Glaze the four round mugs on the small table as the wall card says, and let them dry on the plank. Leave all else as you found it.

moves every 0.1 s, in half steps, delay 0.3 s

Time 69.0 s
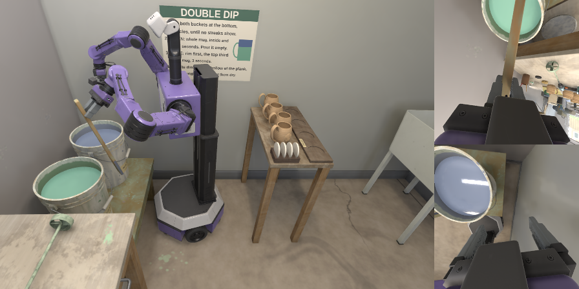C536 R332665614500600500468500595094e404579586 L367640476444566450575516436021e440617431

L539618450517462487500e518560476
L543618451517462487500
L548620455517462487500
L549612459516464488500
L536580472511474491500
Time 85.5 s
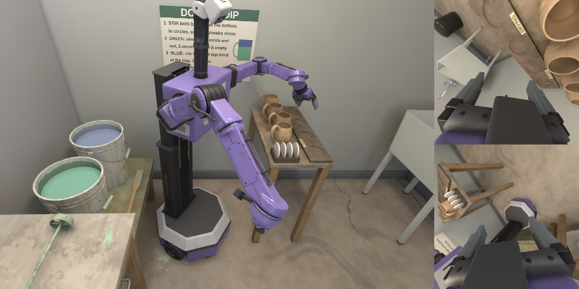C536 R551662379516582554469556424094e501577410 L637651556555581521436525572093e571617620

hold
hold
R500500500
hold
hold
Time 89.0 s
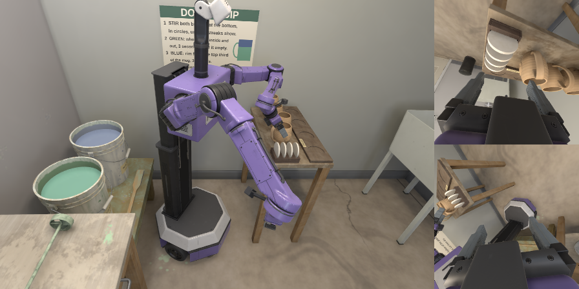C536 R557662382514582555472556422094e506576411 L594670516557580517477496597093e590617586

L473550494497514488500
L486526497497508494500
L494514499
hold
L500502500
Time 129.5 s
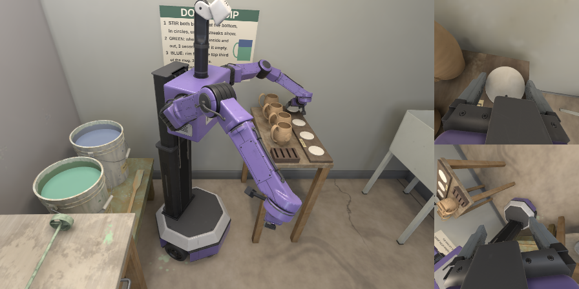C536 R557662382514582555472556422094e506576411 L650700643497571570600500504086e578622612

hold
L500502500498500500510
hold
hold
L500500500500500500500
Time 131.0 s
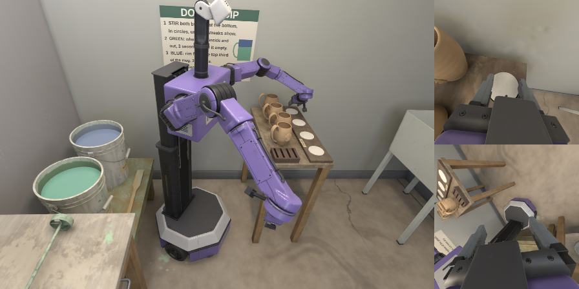C536 R557662382514582555472556422094e506576411 L650690643497572569600500504048e575618616

L483408490509506489500
L474430484512510483500
L466454477516514474500
L459470472519518470500
L457478468521520466500
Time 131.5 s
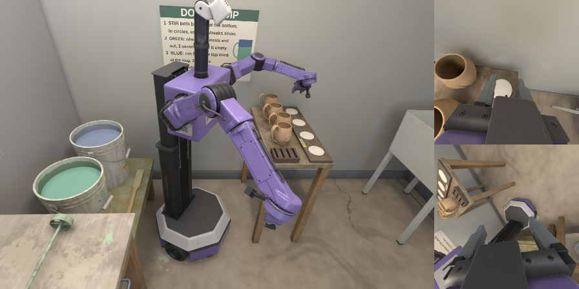C536 R557662382514582555472557422094e506576411 L649665643501571570600497502044e568613623

L455480466521520464500
L452480464521520464500
L452480464521520464500
L452480464523520464500
L452480464521518464500
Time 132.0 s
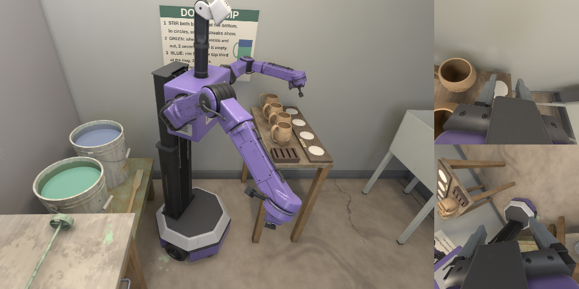C536 R557662382514582555472556422094e506576411 L641658637525559577596476487044e553622633

L455480466521518466500
L457480468519518468500
L468484475514514477500
L476490482509508485500
L489494491505504491500
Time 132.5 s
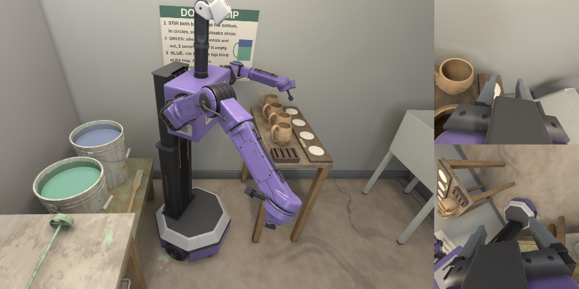C536 R557662382514582555472556422094e506576411 L631654629549537579584455469044e538631637

hold
hold
L498500500
hold
hold
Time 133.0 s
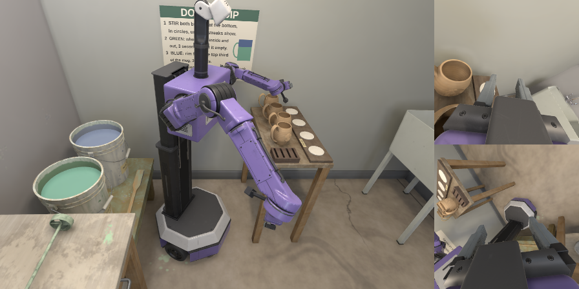C536 R557662382514582555472556422094e506576411 L626651625558525577576448460044e531633638

L500500500
hold
L502500500
L506496497500502496500
L511488493501506492500
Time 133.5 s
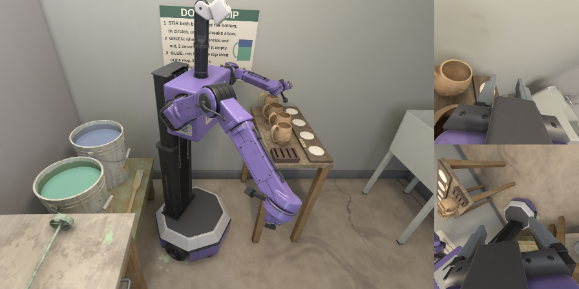C536 R557662382514582555472556422094e506576411 L626651625558525577576448460044e531633638

L521480486501510486500
L530468479500514480500
L541458470500518474500
L549450461499522468500
L555440449499528464500
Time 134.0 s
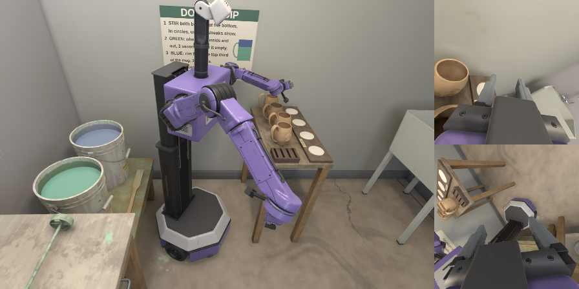C536 R557662382514582555472556422094e506576411 L628650624561523576573446458044e531634638

L560430436496536460500
L563422424494542456500
L562416408492550455500
L558412392490556453500
L553410377488564453500
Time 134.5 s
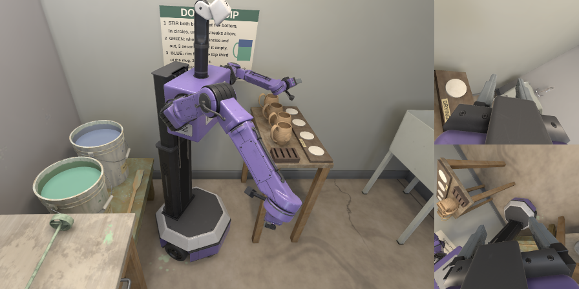C536 R557662382514582555472556422094e506576411 L640637614579505562546429447044e535633638

L543408361484572457500
L532412346482580461500
L517418336483586469500
L500426325484590477500
L483440321485594487500
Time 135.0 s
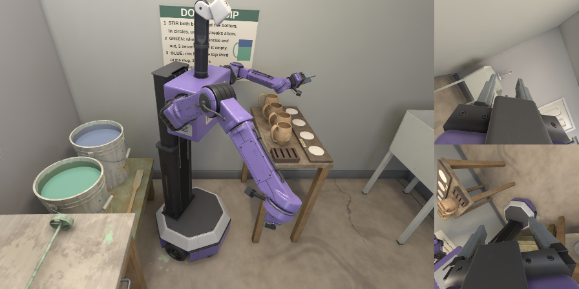C536 R557662382514582555472556422094e506576411 L651621593594482529501417444044e540632637

L465454318488598497500
L449472322493598507500
L434490331500598518500
L421510345507594530500
L413528361516588539500
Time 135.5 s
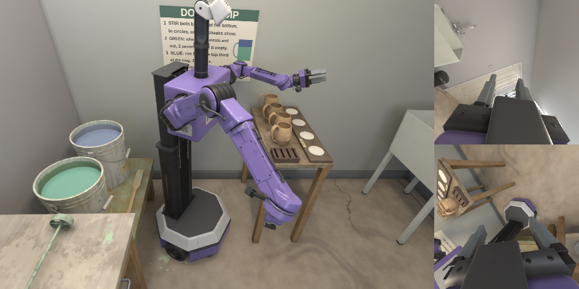C536 R557662382514582555472556422094e506576411 L651606557590467471459414469044e545629635

L409546382522580546500e523476492
L407560404531570551500e523474492
L409574428539558555500e521478490
L415582454548546558500
L424586479554536557500
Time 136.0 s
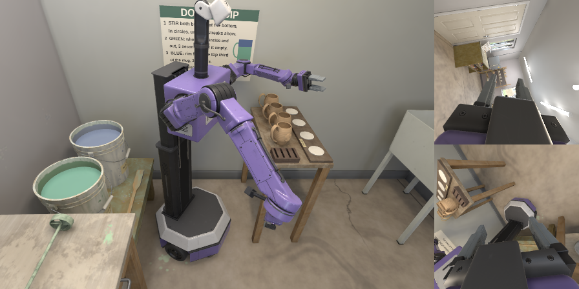C536 R557662382514582555472556422094e506576411 L635608525558486420466406492044e551625634

L434588500557524555500
L444586519559514551500
L457580536561504547500
L469572551562496540500
L478562562561488532500
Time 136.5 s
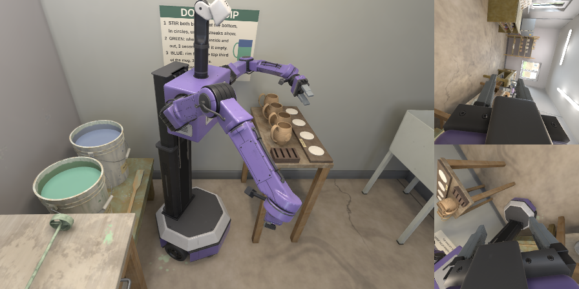C536 R557662382514582555472556422094e506576411 L617626515522537410503407463044e555619632

L486552568559482527500
L495540571554480521500
L500530570550478515500
L506522568545478510500
L508516562541478506500
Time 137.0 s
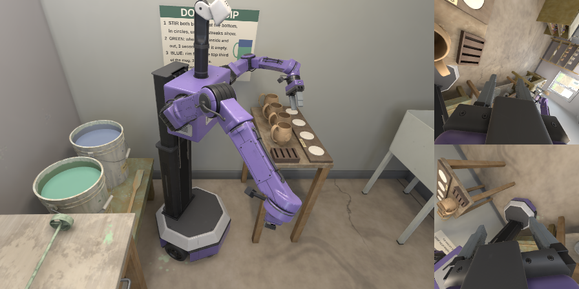C536 R557662382514582555472556422094e506577411 L611639525512572432526432432044e557616630

L509510555534480503500
L508506547528482501500e502482496
L508502539522484500500
L505500530518488500500
L502500518
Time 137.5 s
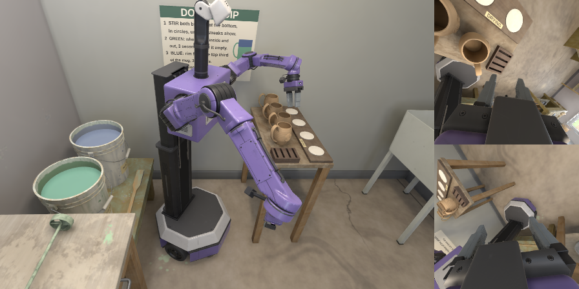C536 R557662382514582555472556422094e506576411 L612644540514592463544460419044e559612629

L501500510
L500500504502498500500
hold
L500500500
hold
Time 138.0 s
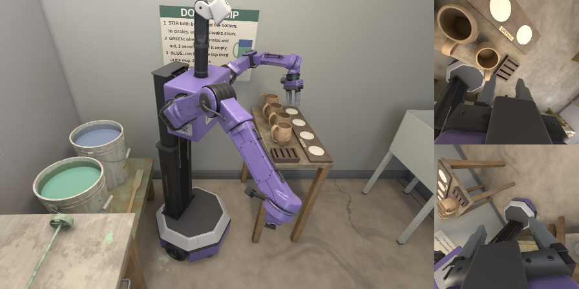C536 R557662382514582555472556422094e506576411 L613644545516595473549468419044e559610629

hold
L500540500
L500580500
L500608500
L500604500
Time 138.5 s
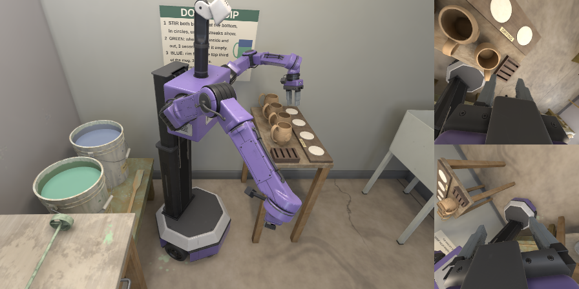C536 R557662382514582555472556422094e506576411 L613645545517595473550469419044e559610629

L500582500
L498554498
L500528498
L498514500
hold
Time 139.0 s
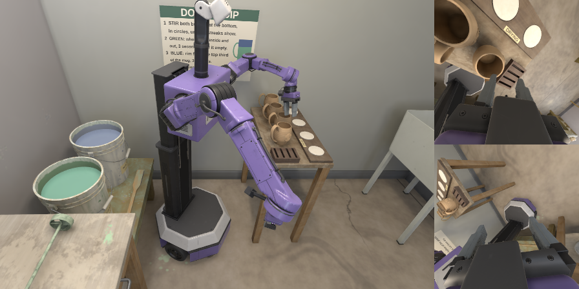C536 R557662382514582555472556422094e506576411 L613664545516595473550469419044e558616630

hold
L500500500
hold
hold
R502500502
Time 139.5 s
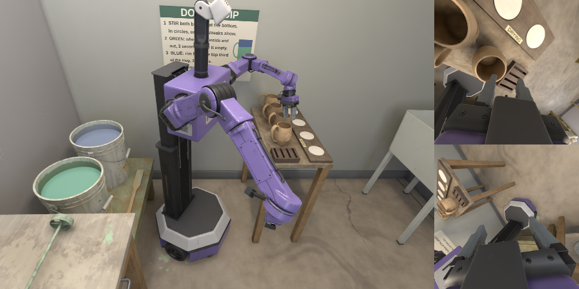C536 R557662382514582555472556422094e506576411 L613667545517595473550469419044e558616630

R507502509502498500500
R520506522508496499500
R536510539512494499500e505522487
R552514557518490498500e506532481
R563512572524488498500e508542477
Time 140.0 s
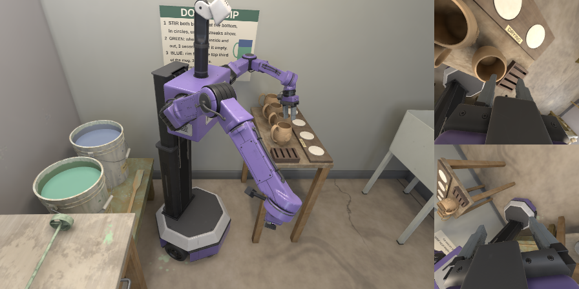C536 R557662383514582555472557422094e506576411 L613667545517595473550469419044e558616630

R570506584528488495500e510548475
R577496591531490493500e509554471
R579484591533490491500e507558469
R578470585535492489500e505562469
R575456571537496487500e501564470
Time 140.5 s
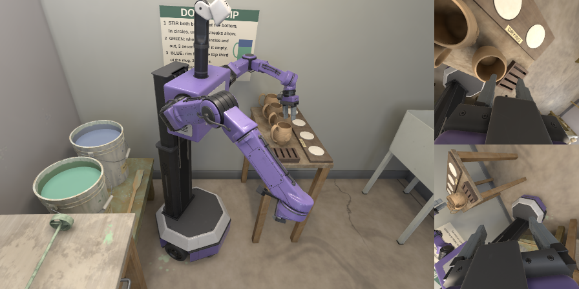C536 R569665397510572568479569430094e508586407 L613667545517595473550468419044e558617630

R567446552537502487500e495564470
R559436531535506487500e493564470
R549432511533510487500e489560473
R539432492529512487500e490556475
R528438479527514489500e486546479
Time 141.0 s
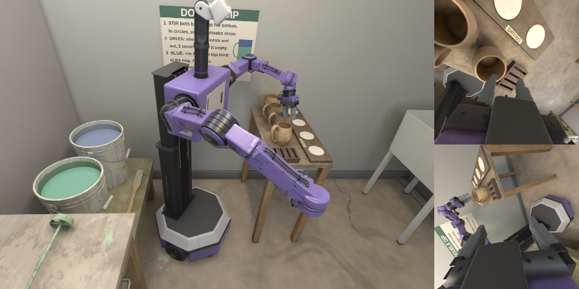C536 R584658412511554583487584447094e509596402 L613667545517595473550468419044e558617630

R517444468523514490500e486542479
R511452465519514492500e484534483
R505462467516510495500e487530489
R504474476512508497500
R501486484
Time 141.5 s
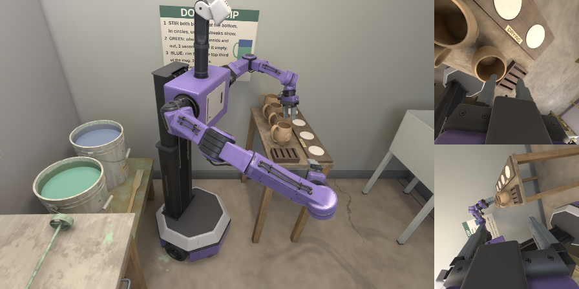C536 R592645411522534591491594467094e507607397 L613667545517595473550468419044e558617630

hold
hold
hold
L505540491500502500500
L510578483
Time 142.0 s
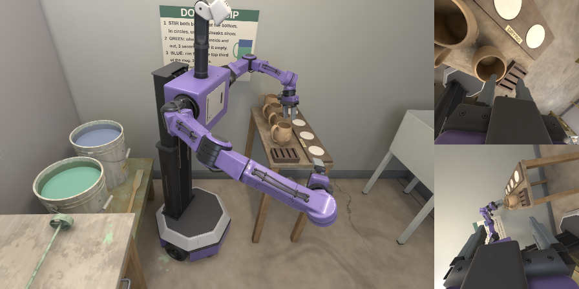C536 R593640406528526592492596475094e505611395 L613667545517595473550468419044e558617630

L512598479
L512590481
L508574483
L507560487
L505540489
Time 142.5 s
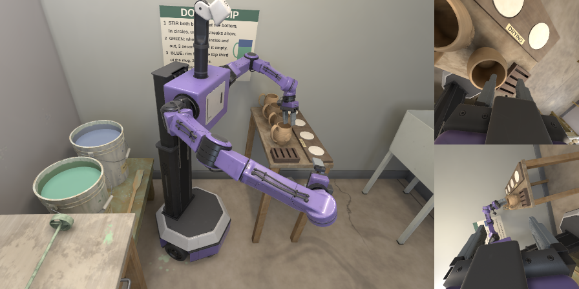C536 R593639406528526592492596475094e505611395 L614677543516595473549469419044e561614628

L504520496
hold
L500500500500500500460
L498500500500500500460
L498500500500500500460
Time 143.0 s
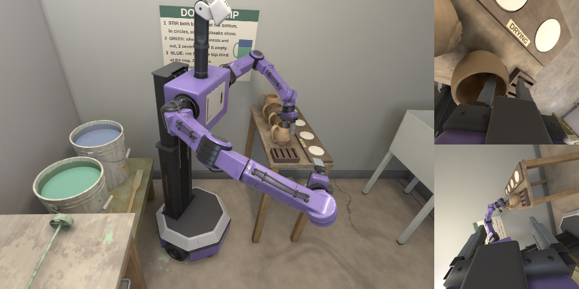C536 R593640406528526592492596475094e505611395 L616688540516595473549469419044e566610624

L500500500500500500489
hold
hold
L500472500
L500440500
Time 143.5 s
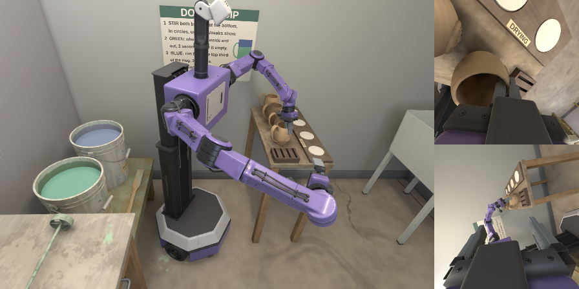C536 R593640406528526592492596475094e505611395 L616688540516595473549469419010e566610624

L500404498
L498382500500502500500
L500370498
L502368496498504500500
L505374487498510500500
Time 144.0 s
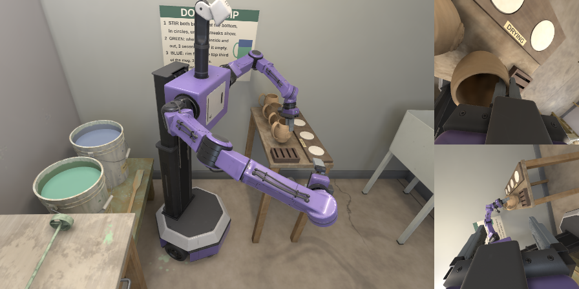C536 R593640406528526592492596475094e505611395 L616681540516595473549469419010e564610625

L508382477496516498500
L515388464494526499500
L518396454490532499500
L521404450490536499500
L521416450490536499500
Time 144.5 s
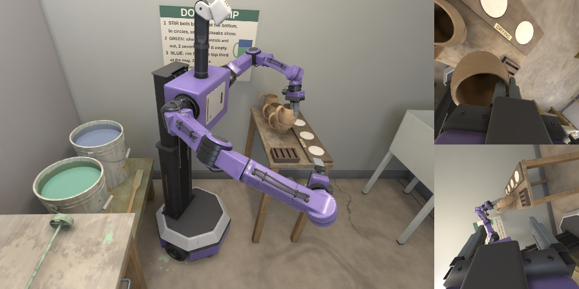C536 R593640406528526592492596475094e505611395 L617655539515595471545467417010e563605625

L516436460492528499500
L510456473494520499500
L503476488
L502486496
L500492500500502500500
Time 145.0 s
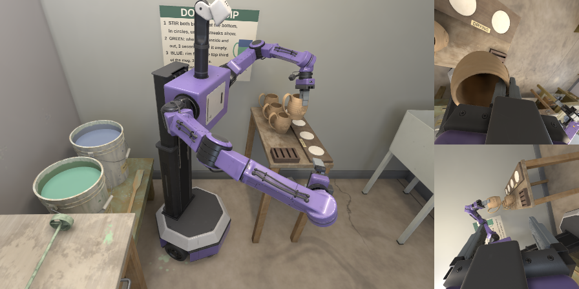C536 R593640406528526592492596475094e505611395 L621635528507592461523461411010e568592617

hold
hold
hold
B500500499
B500500496
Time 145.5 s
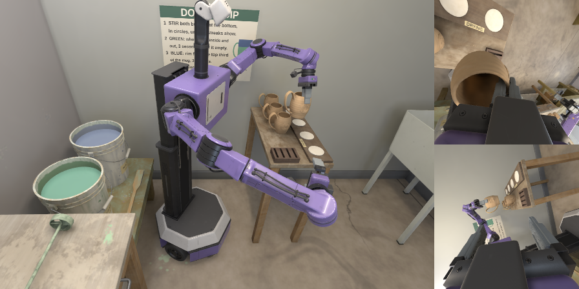C536 R593640406528526592492596475094e505611395 L622633527506591460519459411010e568592616

B500500492
B500500487
B500500482
B500500477
R498498498 L500498498 B500500473
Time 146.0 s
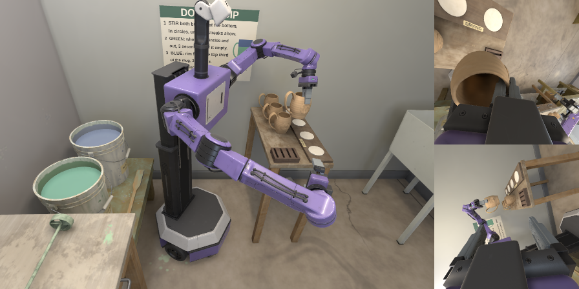C536 R592640405529526592492596475094e504611395 L622633526505591460518459410010e569592615

B500500470
B500500466
R498500498 B500500462
B500500457
L498496499 B500500453
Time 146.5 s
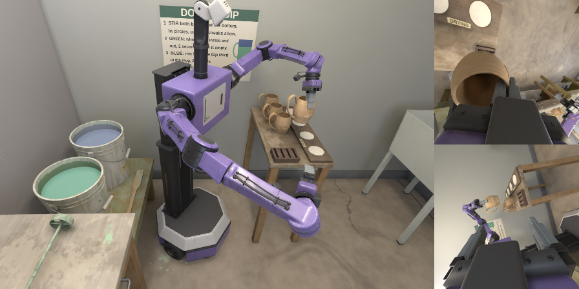C536 R581639395537526589490596476094e493611393 L622633513502591459511459409010e577592607

B500500449
B500500446
B500500443
B500500439
R497498499499502498500 B500500436
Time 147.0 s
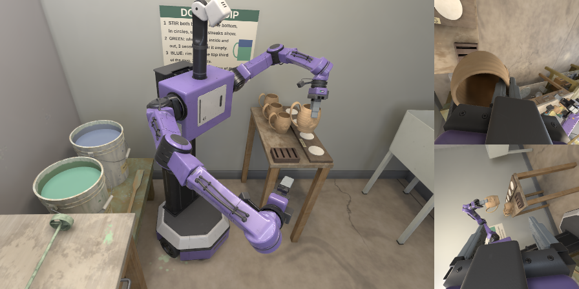C536 R557639378552526581485596478094e467611393 L618633487494591460494459409010e592591584

B500500433
B500500430
L496498501 B500500427
B500500425
R497500503 B500500423
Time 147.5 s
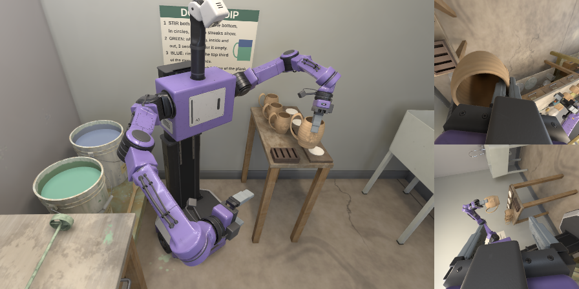C536 R526639365568526568482596481094e443611397 L608633458486591462475459412010e602591562

B500500420
B500500418
L499496502 B500500416
B500500415
B500500414
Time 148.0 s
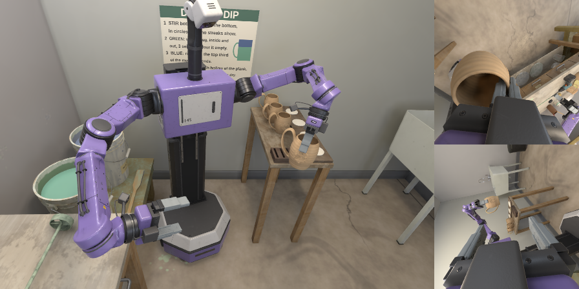C536 R480640358585526546477597487094e409611412 L586633424476591467452460422010e609591525

B500500413
B500500411
B500500410
B500500410
B500500411
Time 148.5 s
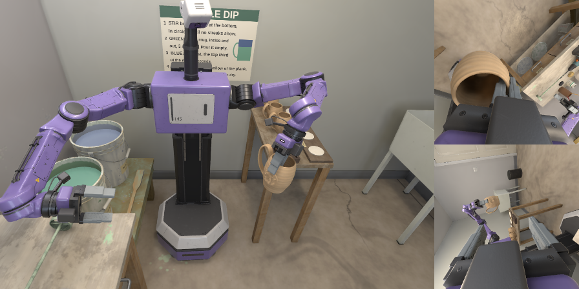C536 R429640365595526517474597495094e379611438 L551633395467591476430460441010e604591484

B500500410
R500498502 B500500410
B500500411
B500500412
B500500413
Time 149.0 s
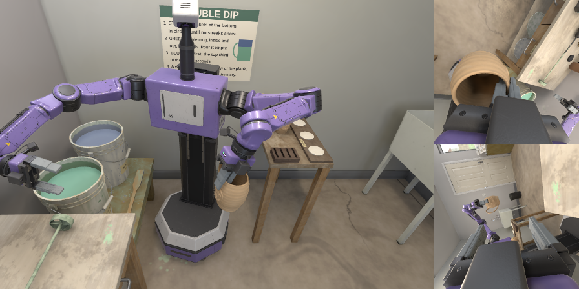C536 R381640389595526485474597504094e358611475 L506633378461591488415460467010e586591445

B500500413
B500500415
B500500417
B500500419
B500500420
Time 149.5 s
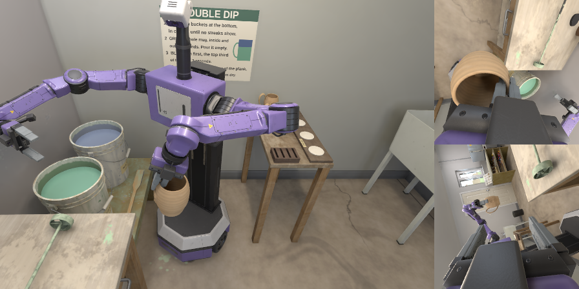C536 R344639427586526456477597512094e349611516 L459633377459591501409460496010e556591414

B500500422
B500500425
B500500428
R502500499 B500500431
B500500434
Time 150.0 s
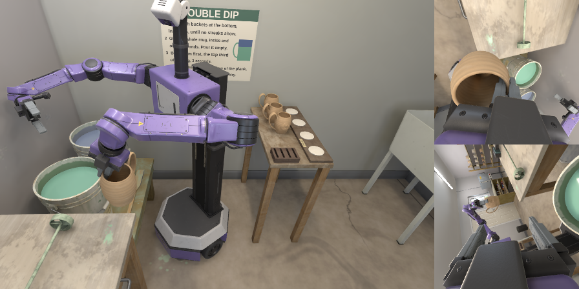C536 R323639471569526432481597518094e354611554 L417633389462591513412460524010e521591396

B500500437
B500500440
B500500443
L503496500 B500500447
B500500451
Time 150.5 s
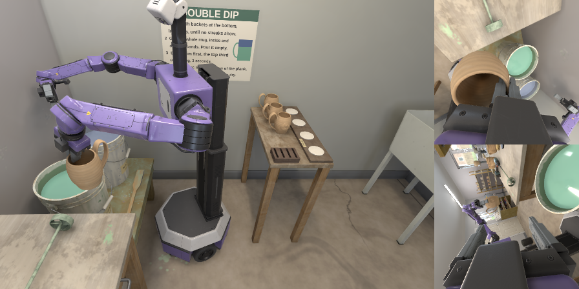C536 R315640511549526417486597522094e366611584 L386633408466591523420460545010e488591389

B500500455
R501498498 B500500458
L503498499 B500500462
B500500467
B500500471
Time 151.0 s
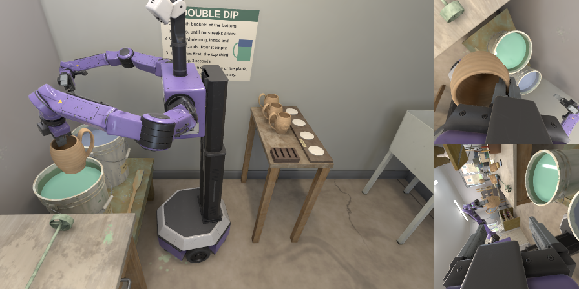C536 R317640545531526409491597525094e383611607 L365633429472591529432460561010e459591390

L502498496 B500500475
B500500479
R501500498 B500500484
R501500498500498500500 B500500488
L503496499 B500500493
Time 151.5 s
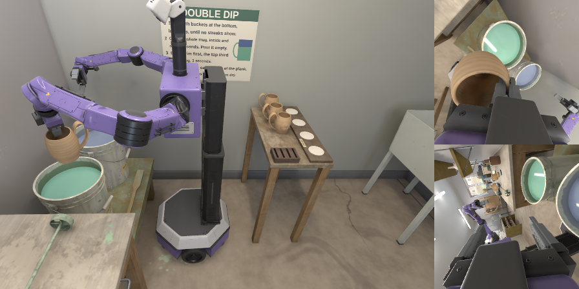C536 R320639561521526406494597525094e391611615 L356633442475591532438460567010e447591392

R501498498
hold
hold
hold
L502498501
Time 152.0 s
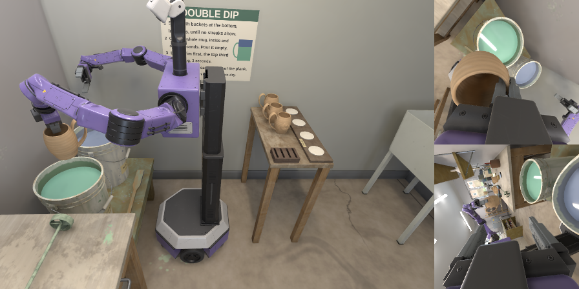C536 R322640567519526405495597526094e395611617 L353633446476591533441460570010e443592393

hold
hold
L483532519504514502500
L465570537507530503500
L450600553509542504500
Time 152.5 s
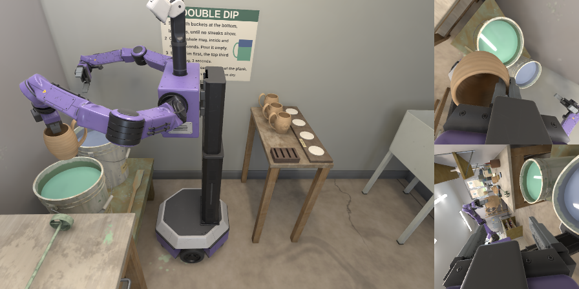C536 R322639567519526405495597526094e395611617 L354633446476591533441459570010e443592393

L445610555508546506500
L446610557508546506500e415532532
L448608556510546506500
L451608555510544506500
L450610553510544506500
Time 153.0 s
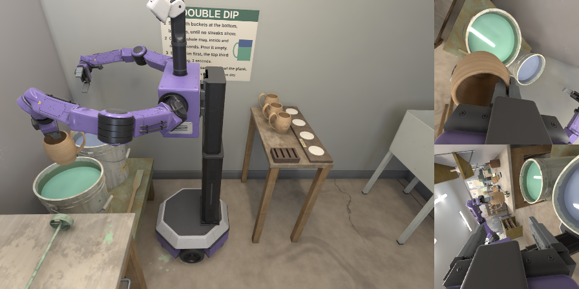C536 R322640567519526405495597526094e395611617 L345649454482589543460454579010e430594397

L454614548508538506500
L461616542508532506500
L474622530506522507500e448574537
L483626519506514507500
L494632508504506506500
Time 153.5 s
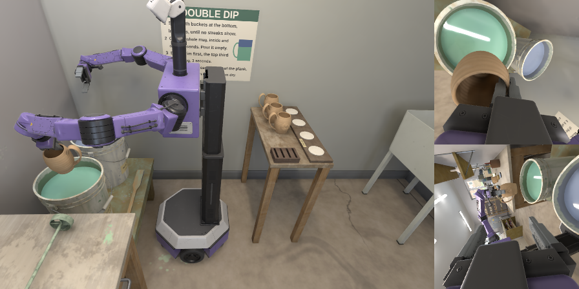C536 R322639567519526405495596526094e395611617 L336671464493585552486447584010e415603405

L497634503504500506500
L500634500502498505500
L500634500502498505500
L501632498500498504500
L501630498498498506500e492582534
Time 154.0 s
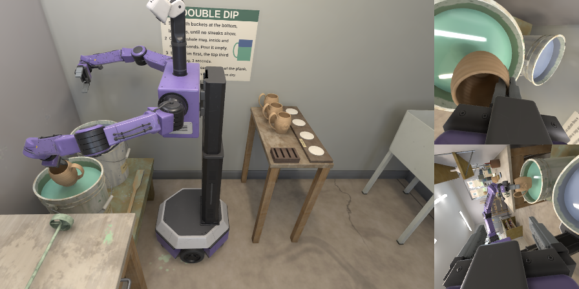C536 R322639567519526405495597526094e395611617 L332698469495582557498443582010e407619412

L502618496489498506500
L502608496482498506500
L502590494472498505500
L503578493464498504500
L502564490459498505500
